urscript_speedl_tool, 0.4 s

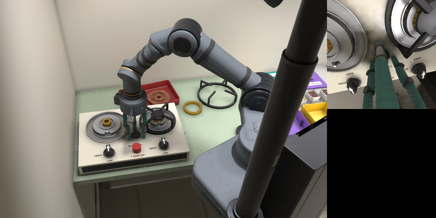R -103 910 863, 0 100 0, 76 0 65, 52. Base. Camera 987, 1 67 74, 100 -1 0

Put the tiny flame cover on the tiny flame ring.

speedl(in_tool([0.000, 0.000, 0.000, 0.00, 0.00, 0.00]), a=5)
rq_move(240)
set_base([0.000, 0.000, 0.000])
